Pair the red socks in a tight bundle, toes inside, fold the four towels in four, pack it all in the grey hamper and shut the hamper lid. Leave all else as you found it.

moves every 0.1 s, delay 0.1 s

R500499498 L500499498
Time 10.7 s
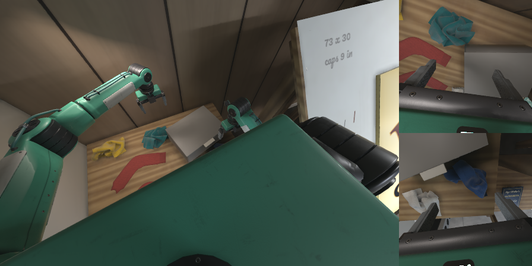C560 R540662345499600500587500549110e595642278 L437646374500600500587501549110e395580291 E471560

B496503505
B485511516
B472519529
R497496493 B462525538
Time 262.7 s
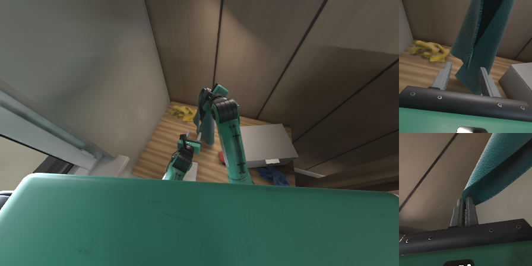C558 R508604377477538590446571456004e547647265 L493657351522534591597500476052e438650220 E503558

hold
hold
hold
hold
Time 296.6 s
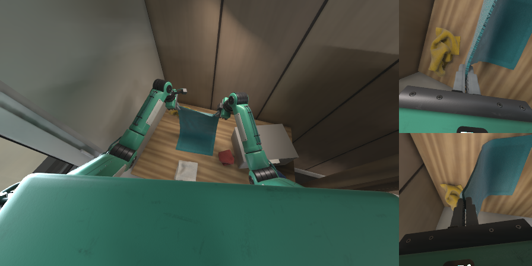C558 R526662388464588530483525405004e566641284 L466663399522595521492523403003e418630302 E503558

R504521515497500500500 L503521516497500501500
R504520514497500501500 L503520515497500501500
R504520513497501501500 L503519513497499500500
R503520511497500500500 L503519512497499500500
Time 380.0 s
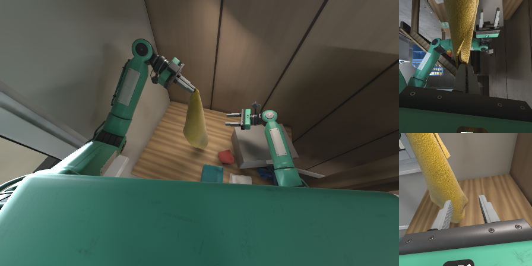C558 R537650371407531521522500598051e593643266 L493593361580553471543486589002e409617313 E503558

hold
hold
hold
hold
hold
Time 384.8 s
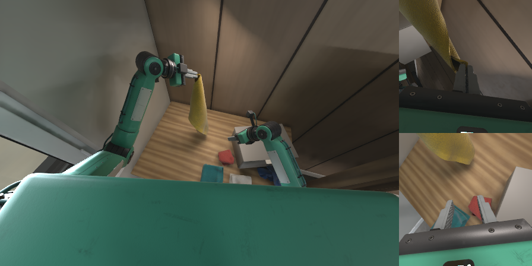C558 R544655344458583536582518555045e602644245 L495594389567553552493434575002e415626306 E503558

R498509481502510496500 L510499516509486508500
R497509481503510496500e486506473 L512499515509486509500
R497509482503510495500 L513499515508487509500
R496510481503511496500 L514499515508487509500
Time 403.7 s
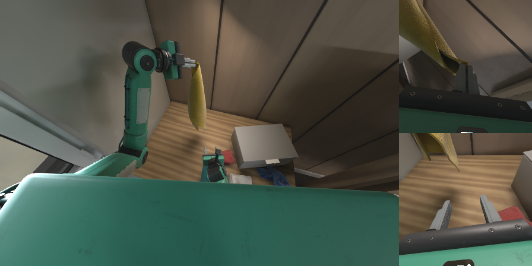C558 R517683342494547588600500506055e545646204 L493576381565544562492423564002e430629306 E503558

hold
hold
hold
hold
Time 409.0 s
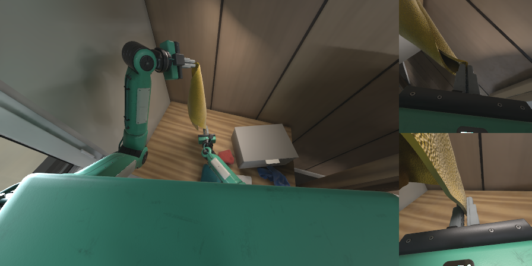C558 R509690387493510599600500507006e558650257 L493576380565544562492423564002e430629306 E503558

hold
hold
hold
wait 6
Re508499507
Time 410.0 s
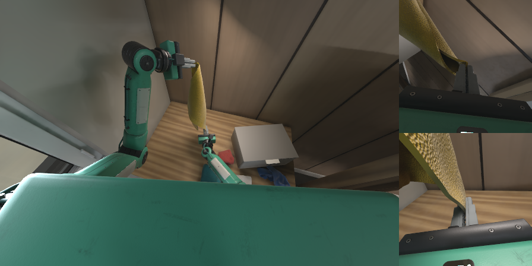C558 R509690387493510599600500507003e558650257 L493576380565544562492423564002e430629306 E503558

R502498498e512499509 L500498498
R509492496498504497500e503501496 L493499497501501498500
R517486492496509495500 L485500495501502496500
R522481488496513493500 L479501494501503494500
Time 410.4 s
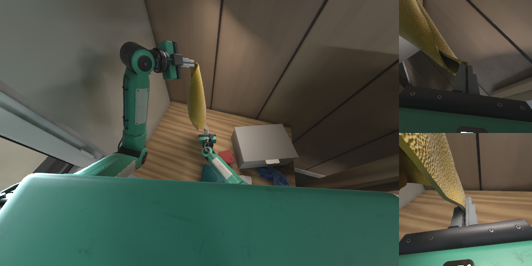C558 R511689386497513599600498504003e560650257 L491576380566543561491423563002e428630305 E503558

R523480487496514493500 L477501493501503494500
R524480488495513493500 L478503495501503495500
R525481489495512493500 L480505496501503496500
R526482490495510494500 L480507497501502497500
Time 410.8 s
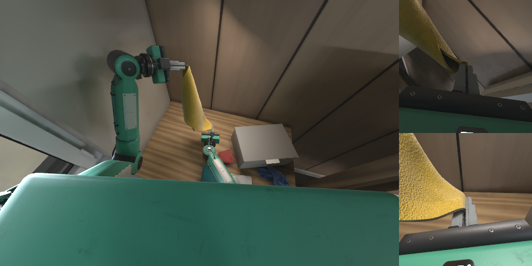C558 R522681381516519597598488487003e552652246 L482577378572537559488423563002e424633300 E503558

R525481490495509494500 L479509497501501498500
R525481489495508495500 L479512496501501498500
R524480488495508495500 L480515496
R523481489495507495500 L480516497
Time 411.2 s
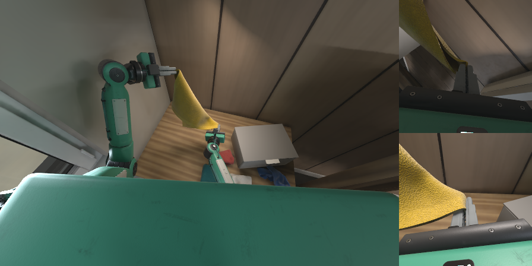C558 R531674377528525593595479477003e547651239 L473582377575534557487423563002e419636293 E503558

R523480490495505495500 L481518497
R522481490495503495500 L482520497501500501500
R522480489496502495500 L483522497502500502500
R521480489496502495500 L484524497501499503500
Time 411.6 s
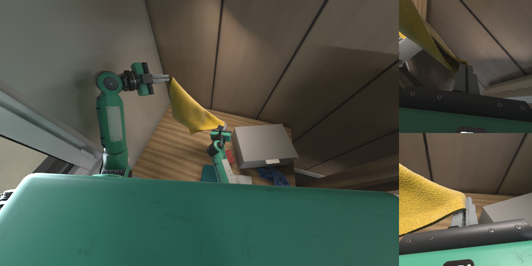C558 R540666373535529589592470473003e546651234 L465590376575534557487423562002e414640285 E503558

R520481490495501496500 L484526497501498503500
R518482490495500496500 L486527497501498504500
R517483491495500496500 L488528497501499504500
R515484491496499495500 L489528497501498505500
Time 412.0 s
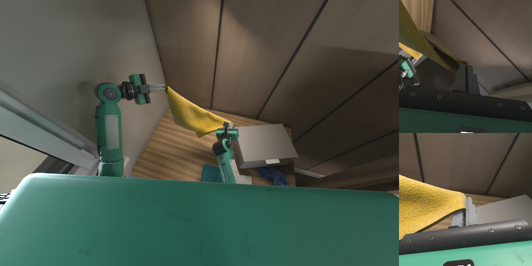C558 R548659369538533587590463475003e548651232 L458601376572537559490421561002e410643276 E503558

R513485492496497495500 L490528497501497506500
R512486491496496496500 L491528497502497507500
R511486491496495496500 L492528496502497507500
R511487491496495496500 L493529496501497507500
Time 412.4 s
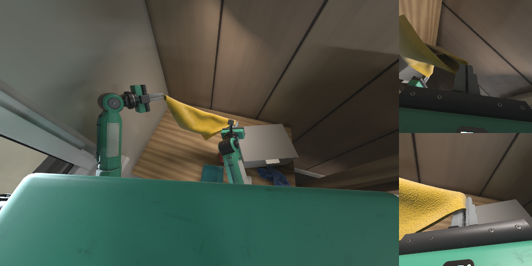C558 R553653366536536586588456481003e554652230 L454614375566542562495420559002e408645267 E503558

R509488492496495496500 L495529496501497507500
R508490492496495496500 L496530497501497508500
R507491492496494495500 L497530496502496508500
R506492492496493495500 L497529496502496509500
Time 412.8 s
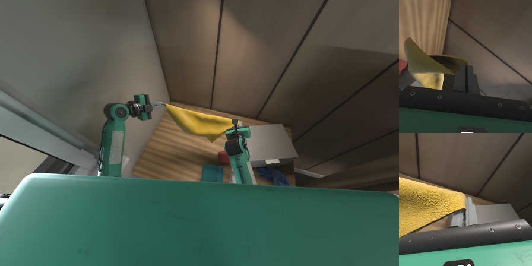C558 R556648363532539587586450491003e561652229 L451626374559548565501419558002e407646259 E503558

R506493492496492495500 L498529495501496510500
R506493492496492495500 L498529496501496510500
R505493493496492495500 L498530496501496510500
R504495493496492495500 L498531496502496510500
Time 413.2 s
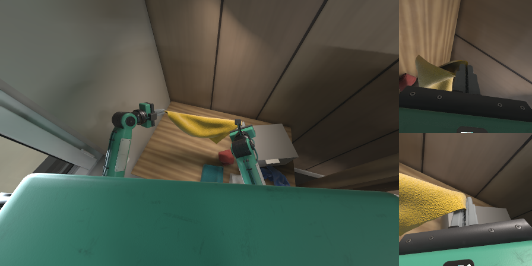C558 R558645361525542587583444503003e571652228 L450639372548554569508418557002e409648252 E503558

R503495493497492495500 L499529495502496509500
R502497494498494497500 L500519496501497506500
hold
hold
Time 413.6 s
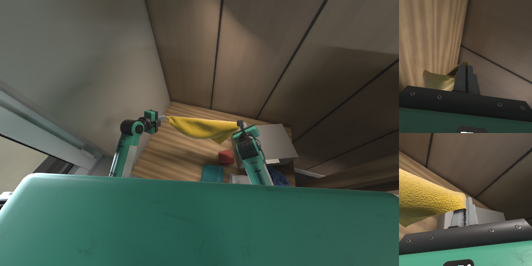C558 R559644359519544588579440513003e580651228 L450649371539557572515419556002e412649246 E503558

hold
hold
hold
L500499499
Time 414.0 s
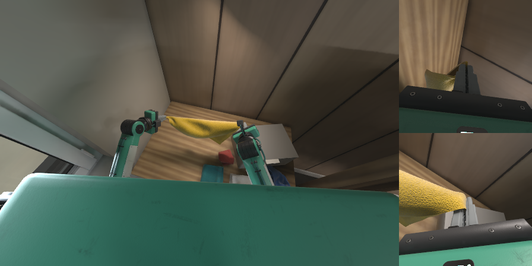C558 R559644359519544588579440513003e581651228 L450649371539557572514419557002e412649246 E503558

hold
hold
hold
hold
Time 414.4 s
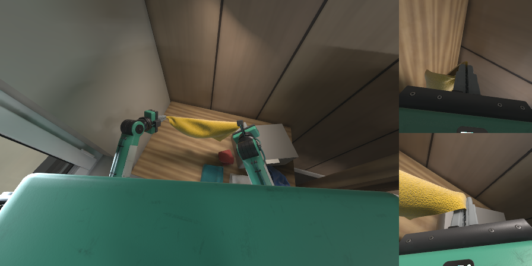C558 R559644359519544588579440513003e581651228 L449649371539557572514419557002e412649246 E503558

hold
hold
hold
hold
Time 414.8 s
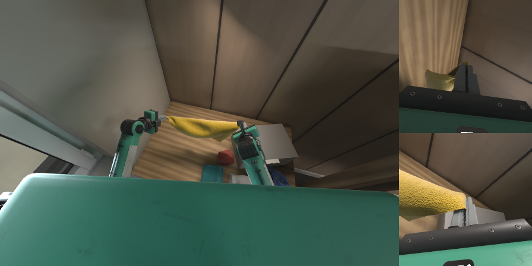C558 R559644359519544588579440513003e581651228 L449649371539557572514419557002e412649246 E503558

hold
hold
hold
hold
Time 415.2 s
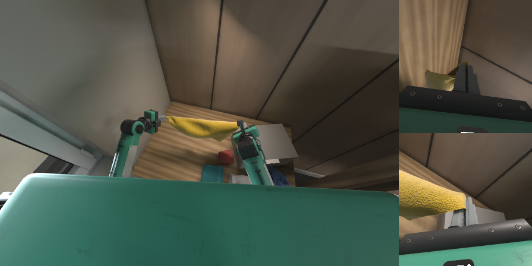C558 R559644359519544588579440513003e581651228 L449649371539557572514419557002e412649246 E503558

hold
hold
hold
hold
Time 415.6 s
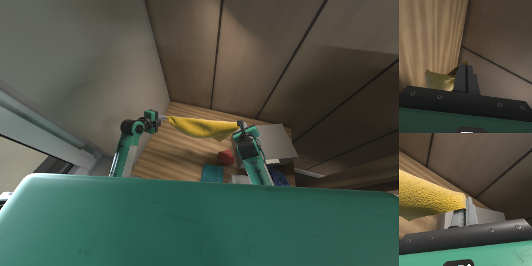C558 R559644359519544588579440513003e581651228 L449649371539557572514419557002e412649246 E503558

R497504487499500501500 L497509485
R494508475499500503500e499497477 L495519472501499501500
R493509470499501504500e498497472 L494523467
R494508474499501503500 L494521472501498501500
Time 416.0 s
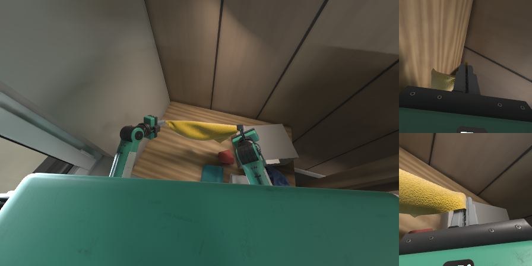C558 R558646352518545587580442513003e581650223 L448654364538557573515419556002e412649238 E503558

R495509482499501503500 L495521480
R496510489499500504500 L497521486500499501500
R497510492499500504500 L498519489500499501500
R498509493498501504500 L499517490500498501500
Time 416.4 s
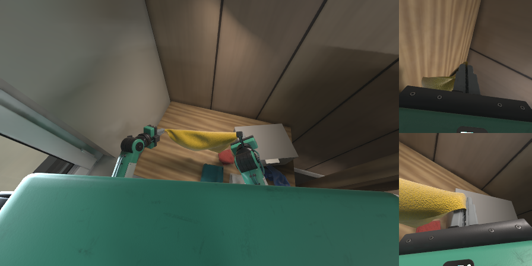C558 R556650346517547586583446513003e579649215 L446663357536557573514419557002e412648227 E503558

R498508494499501504500 L499514493
R498508496499501504500 L499513496501499501500
R499508502499501505500 L500511502
R500508508499501506500 L501510508
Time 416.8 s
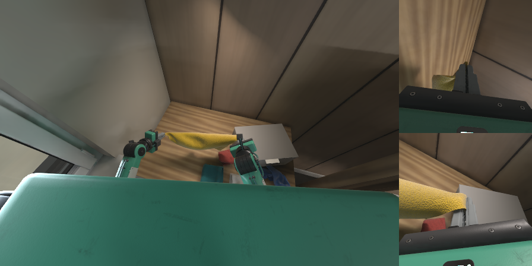C557 R555654345516550585586451512003e577649213 L446670355534557574514419556002e413648223 E503558

R502507516499501506500 L502508516
R503507521499501506500 L504507522
R503507525499501506500 L505507524
R503507525499502506500 L505507524500499501500
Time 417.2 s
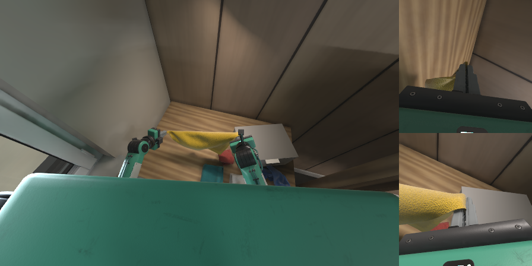C558 R555658352513552584590459511003e577650218 L447673362534557574514418556002e415649228 E503558

R502506526499502506500 L505508524
R501506526499503506500 L505508524499499500500
R500507528499503506500 L504509525499499500500
R499508528499503506500 L504510525499499501500
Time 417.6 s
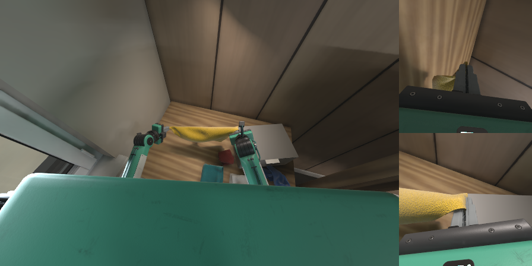C558 R556661363512554583594466509003e575652229 L449677372533558574513419557002e418651238 E503558

R498509528498502507500 L505511524e506500526
R497510528498502507500 L505513523499499501500e506500525
R496511528498503507500 L504514523499499501500e507499526
R495513527498503507500 L504515523499499501500e508499526
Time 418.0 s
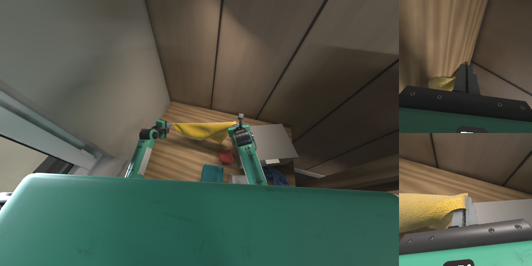C558 R555665376510558581597475506003e571652240 L451683383532560574514420559002e421651249 E503558

R494514526497503507500 L504516521498499501500
R493515525497503506500 L504517520498499501500
R491515524497503506500 L504516518499499501500
R490517523497503506500 L503516517499499501500
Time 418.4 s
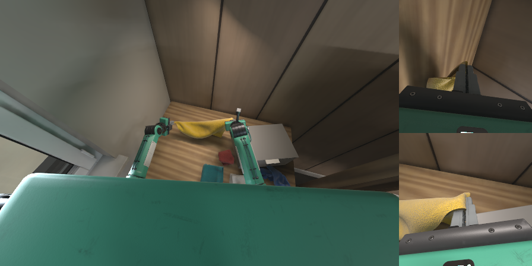C558 R552672387508562578599484503003e566652251 L453690392530562573514422561002e424650259 E503558

R488518522496503506500 L503516516498499502500
R487519521496503505500 L503516516498499502500
R486519520496502505500 L503516514498499502500
R486520518497502506500 L503514512498499501500
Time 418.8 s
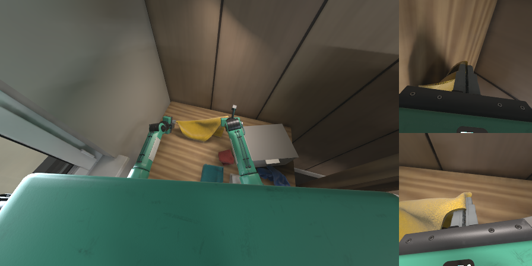C558 R547680396506566574600492499003e560649262 L454698399528564572514423563002e428649267 E503558

R486520515497503505500 L502512510498499501500
R486520513497503504500 L502512508
R485519512497502504500 L502511507499500501500
R486520511497502504500 L501511506499500501500
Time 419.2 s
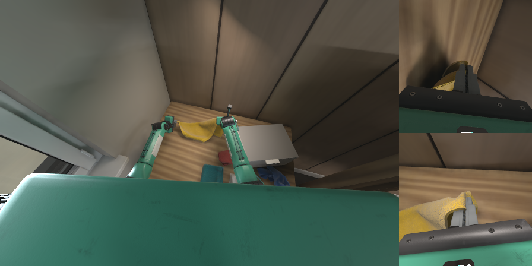C558 R541689403504570571600498496003e554646271 L455704403527566570514425565002e430647273 E503558

R486520511497502504500 L501509507499500501500
R487520510497502503500 L502510505
R487520509497502503500 L502508505499500501500
R487520508497502503500 L501509503
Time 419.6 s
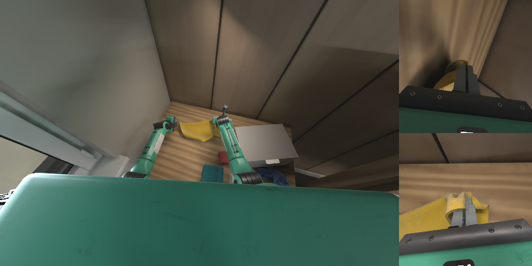C558 R535698408503573568600502493003e550642279 L455708406526567570515426565002e431645278 E503558

R486520506497502504500 L501507503498500500500
R486519504497502504500 L501505501
R492512502 L501502500499500501500
hold
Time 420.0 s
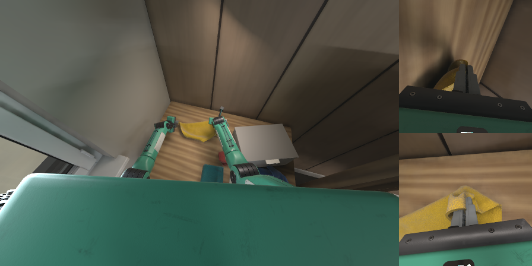C558 R529706411501576565599507490003e546637286 L456711407526568568515427567002e432644282 E503558

hold
hold
L500499499
hold
